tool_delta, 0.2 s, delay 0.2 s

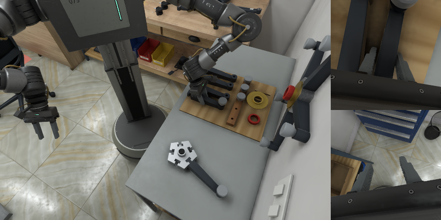R -533 711 360, 2 82 -57, -100 0 -3, 56. L 150 857 623, 33 93 -17, -47 0 -88, 39. Camera 884, -6 83 55, 100 7 0

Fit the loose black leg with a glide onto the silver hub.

R500500500 L500500497500500500482
